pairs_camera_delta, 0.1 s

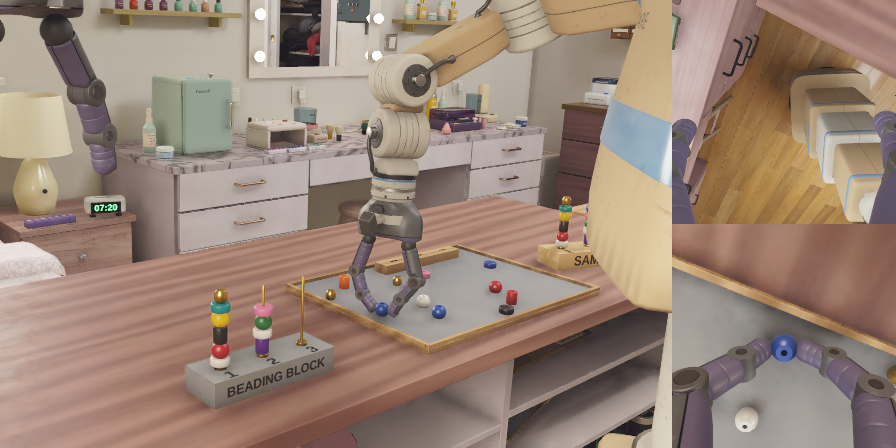R 65 111 1116, -8 98 18, -87 -15 47, 16, tips 0 -16 145, 0 16 146. L -194 -34 515, -3 97 25, 36 -22 91, 126, tips 0 75 146, 0 -74 147. Base. Camera 410, 4 -97 -25

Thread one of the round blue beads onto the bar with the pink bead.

R: position x=-3 y=-16 z=-8 rotation rx=+0.0 ry=-0.2 rz=-0.1 grip=-15 thumb thumb_x=+0 thumb_y=+4 thumb_z=-2 index index_x=+0 index_y=-6 index_z=-2 | L: position x=+0 y=+0 z=+0 rotation rx=+0.1 ry=+0.0 rz=+0.0
